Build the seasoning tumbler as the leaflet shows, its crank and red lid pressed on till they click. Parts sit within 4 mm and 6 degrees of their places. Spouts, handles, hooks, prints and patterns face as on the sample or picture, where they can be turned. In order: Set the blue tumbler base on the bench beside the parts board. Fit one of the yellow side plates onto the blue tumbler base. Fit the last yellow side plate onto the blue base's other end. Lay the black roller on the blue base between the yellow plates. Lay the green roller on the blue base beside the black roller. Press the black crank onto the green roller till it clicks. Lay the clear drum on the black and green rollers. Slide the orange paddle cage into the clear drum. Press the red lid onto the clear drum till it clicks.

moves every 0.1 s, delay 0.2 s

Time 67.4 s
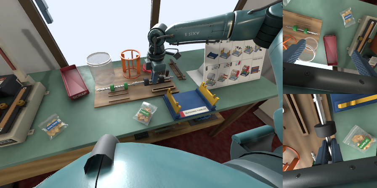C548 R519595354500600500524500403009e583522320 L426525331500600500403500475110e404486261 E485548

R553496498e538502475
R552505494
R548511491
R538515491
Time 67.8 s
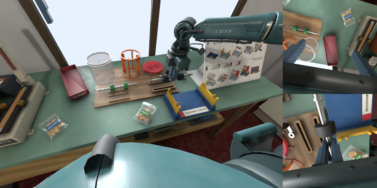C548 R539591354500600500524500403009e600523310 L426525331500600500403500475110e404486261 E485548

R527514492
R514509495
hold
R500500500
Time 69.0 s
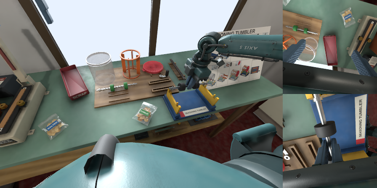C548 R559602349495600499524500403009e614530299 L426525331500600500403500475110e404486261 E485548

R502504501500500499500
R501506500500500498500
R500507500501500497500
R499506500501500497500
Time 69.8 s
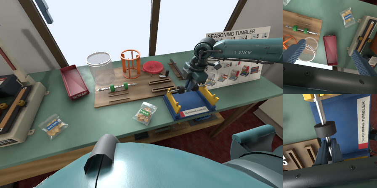C548 R560606350500600500524500403009e612531301 L426525331500600500403500475110e404486262 E485548

hold
R500501500
hold
R500499500500500501500
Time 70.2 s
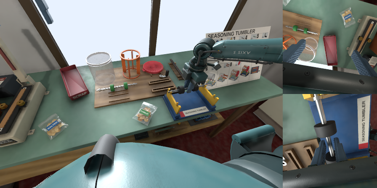C548 R560607349500600499525499403020e612531301 L426525331500600500403500475110e404486261 E485548

hold
R500500500
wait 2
R500488500500500500506
R500476500500499500500
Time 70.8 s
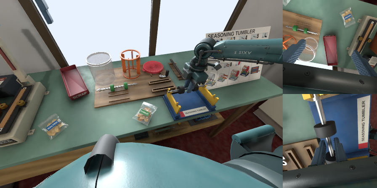C548 R560606349499600499525500403020e612531301 L426525331500600500403500475110e404486261 E485548

R499469500500495500500e502490496
R498471500500489500500e500490498
R497474501500485500500e498491500
R495478502500482500500
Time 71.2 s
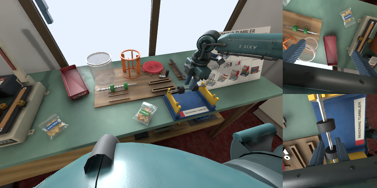C548 R559598349499600499527500404026e613529299 L426525331500600500403500475110e404486261 E485548

R491482503500481500500
R487485504500480500500
R484490504500481500500
R481495505500481500500
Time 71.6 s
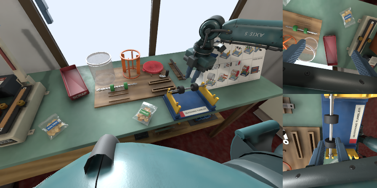C548 R557589350499600500550500413026e612526300 L426525331500600500403500475110e404486261 E485548

R479501505500481500500
R479504505500481500500
R480505504500481500500
R480506504500481501500
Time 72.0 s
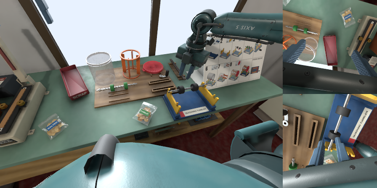C548 R550586352500600499572500431026e607524305 L426525331500600500403500475110e404486261 E485548

R479507504501481501500e485497511
R480507504501481500500
R480507504500481500500 L500500500
R480508503500481500500
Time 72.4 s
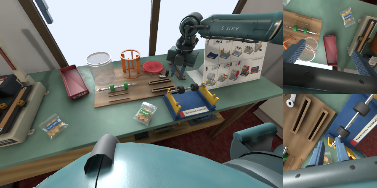C548 R542588354499600499587500451026e601523310 L426525331500600500403500475110e404486261 E485548

R480508503500481501500
R480507503500481501500
R479507503500481500500
R479507503501481500500
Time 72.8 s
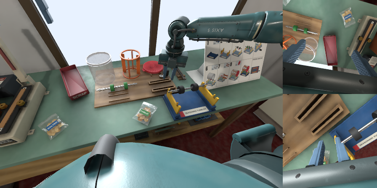C548 R533592356499600499598500480026e594524315 L426525331500600500403500475110e404486261 E485548

R479507503501481500500
R480506503500481500500
R479506503500481500500
R479506502500481501500
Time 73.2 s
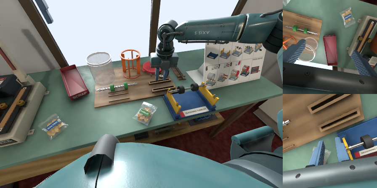C548 R524595357500600500600500508026e587525319 L426525331500600500403500475110e404486261 E485548

R479506502500481501500
R479505502500481500500e481499506
R479504502500481500500e480500506
R478503503501481500500
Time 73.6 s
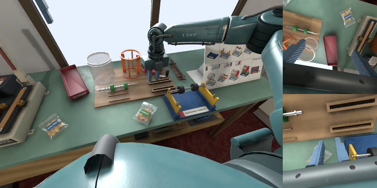C548 R515597358499600499593501536026e579527323 L426525331500600500403500475110e404486261 E485548

R479504502500481501500
R478503502500481501500
R479503502500481500500
R479502502501481500500
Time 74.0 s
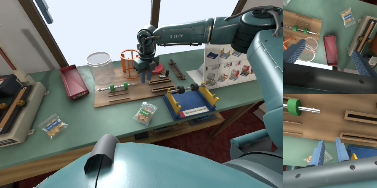C548 R506599359499600499580501560026e571528325 L426525331500600500403500475110e404486261 E485548

R478502502501481500500
R478502502500481501500
R478502502500481501500
R479501502500481500500
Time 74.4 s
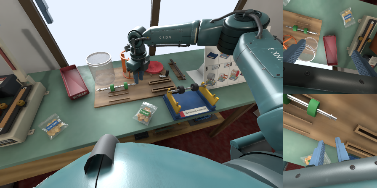C548 R497600360500600500560500580026e562530327 L426525331500600500403500475110e404486261 E485548

R479500502500481500500
R478500502500481500500
R478500503500481500500
R478500503501481500500
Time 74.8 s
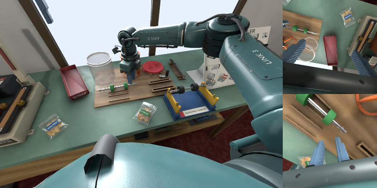C548 R488600361500600499535501594026e553532327 L426525331500600500403500475110e404486261 E485548

R479501503501481501500
R479502503500481501500
R480503504500481500500
R481503505500482500500
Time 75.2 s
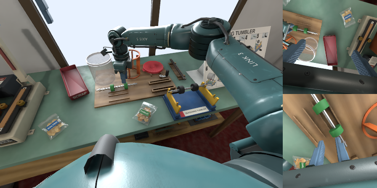C548 R479601363500600500508500600026e544534327 L426525331500600500403500475110e404486261 E485548

R485505505500484500500
R489506505500488501500
R494504503501493501500
hold
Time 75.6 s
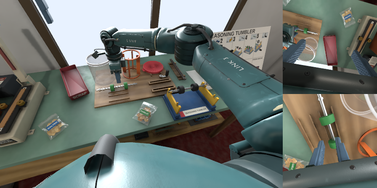C548 R471602365500600499482501598026e534537325 L426525331500600500403500475110e404486261 E485548

R500500500500500500500
hold
hold
R501514500
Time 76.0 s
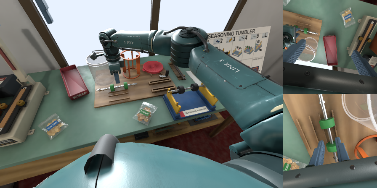C548 R470603366499600500476500597026e532538324 L426525331500600500403500475110e404486261 E485548

R501528500500501499500
R501533500
R500527501
R500517501501500500500
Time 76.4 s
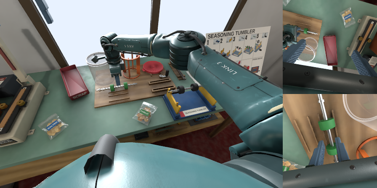C548 R470607365499600499476500597026e531541324 L426525331500600500403500475110e404486262 E485548

R500509500
hold
hold
R500500500500500500474
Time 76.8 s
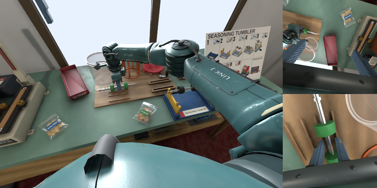C548 R470617366500600500477500597026e529545324 L426525331500600500403500475110e404486261 E485548

hold
hold
hold
hold
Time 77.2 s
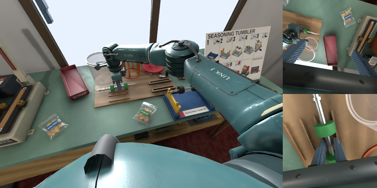C548 R470617366500600500477500597015e530545324 L426525331500600500403500475110e404486261 E485548

hold
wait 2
R502492499500502500500
R504485498500505500500
R510484496500511500500
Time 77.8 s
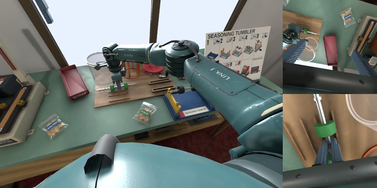C548 R470617366500600500477500597009e530545323 L426525331500600500403500475110e404486261 E485548

R516488494500516500500
R520492492500519500500
R520492492500520500500e525487505
R520493491500520500500e525488504
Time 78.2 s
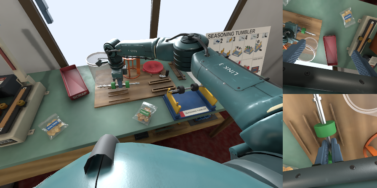C548 R474612364500600500491500600009e536541326 L426525331500600500403500475110e404486261 E485548

R521493491500520500500e525488503
R521494491499519500500
R521493492499519500500
R521493491500520499500
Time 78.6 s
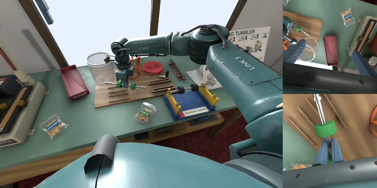C548 R482609360500600501520499598009e548536327 L426525331500600500403500475110e404486261 E485548

R521493492500520499500
R520493492500520500500
R520493491500520500500
R520493491500519500500
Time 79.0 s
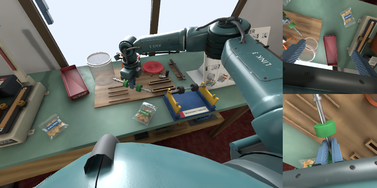C548 R491606356500600500547499588009e557533327 L426525331500600500403500475110e404486261 E485548

R521493491500519500500
R521492492500520500500
R521492492500520499500
R520492492499519499500
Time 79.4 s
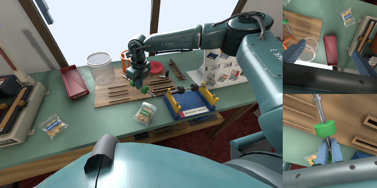C548 R500604352500600501570500571009e567530326 L426525331500600500403500475110e404486261 E485548

R520492492500519500500
R520492492500520500500
R521492492500520500500
R520492492500519500500
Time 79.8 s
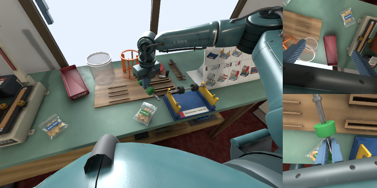C548 R507601349500600500586500551009e576527324 L426525331500600500403500475110e404486261 E485548

R521492492500519500500e520491490
R521491492500520500500e518492490
R520491492500520500500
R520491492499519499500
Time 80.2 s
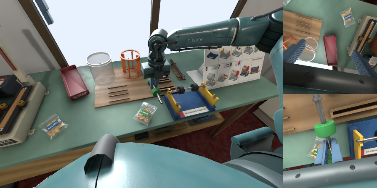C548 R516598346500600501597500525009e585525320 L426525331500600500403500475110e404486261 E485548

R520491492499519499500
R520492492500520500500
R521492493501520500500
R521493493500520500500
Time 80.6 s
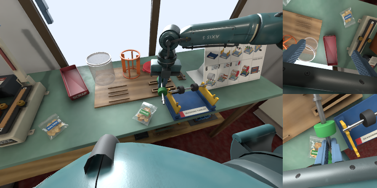C548 R525593342500600500600500492009e593523315 L426525331500600500403500475110e404486261 E485548

R521493493500519500500
R521494493500519500500
R521495492500519500500
R521497492500520500500
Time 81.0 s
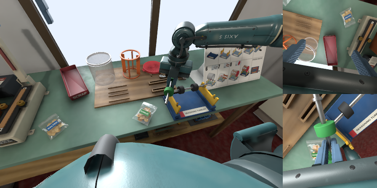C548 R534590339500600500593500464009e602523309 L426525331500600500403500475110e404486261 E485548

R522499493500520499500
R522501493499519499500
R521503494500519500500e515504484
R521505494500520500500
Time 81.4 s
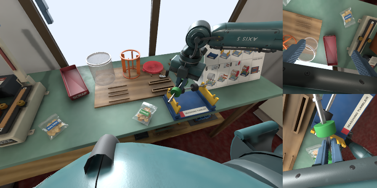C548 R543589335500600500579500439009e609525303 L426525331500600500403500475110e404486261 E485548

R521507494500520500500
R521509493500519500500
R520510493500519499500
R519511494500519499500
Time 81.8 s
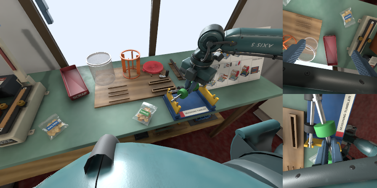C548 R552591333500600500558500419009e616528296 L426525331500600500403500475110e404486261 E485548

R518511494500518500500
R517511494500515500500
R515510495500511500500
R509506497500506500500
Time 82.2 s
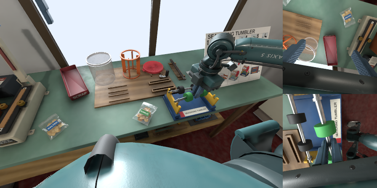C548 R560596330500600500534500406009e621532288 L426525331500600500403500475110e404486261 E485548

R504502499
hold
hold
R499502501499499503500
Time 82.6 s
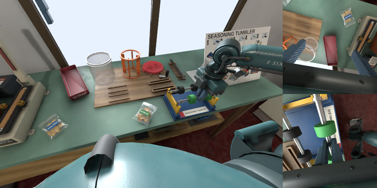C548 R564599329500600500524500403009e624535284 L426525331500600500403500475110e404486261 E485548

R498504502498499505500
R499507501
R500508500
R501506500500500501500
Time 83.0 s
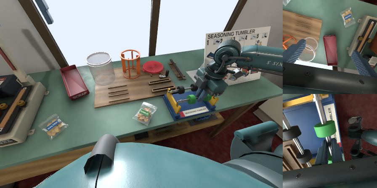C548 R564600329496600498525500403009e624535284 L426525331500600500403500475110e404486261 E485548

R502503501
R502504501500500499500
R501507500501500497500
R499508500501500497500
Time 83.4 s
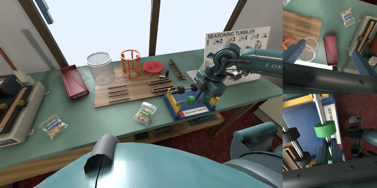C548 R564602329495600498524500403009e624536283 L426525331500600500403500475110e404486262 E485548

R499507500
R499503500500500499500
hold
R500500500
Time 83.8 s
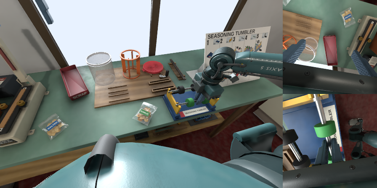C548 R564605329499600499524499403009e623536285 L426525331500600500403500475110e404486261 E485548

hold
R500500500500500500511
hold
hold
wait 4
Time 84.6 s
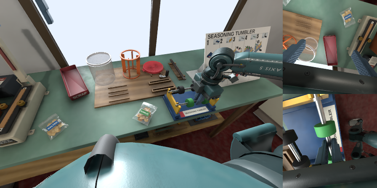C548 R564606329499600499524499403009e623536285 L426525331500600500403500475110e404486261 E485548

hold
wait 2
R500488500500500500509
R500477500500499500500
R499474501501493499500
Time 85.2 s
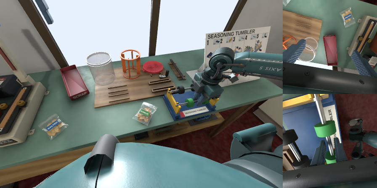C548 R564605329499600499524499403020e623536286 L426525331500600500403500475110e404486261 E485548

R497480503500487499500
R495484506500482498500e494489509
R494488508500481497500
R492490510501481497500
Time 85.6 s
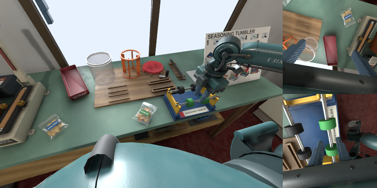C548 R564596330500600500533500406029e623534285 L426525331500600500403500475110e404486262 E485548

R491493511500481497500
R490495512500481497500
R490496512500480496500
R490498512500480496500
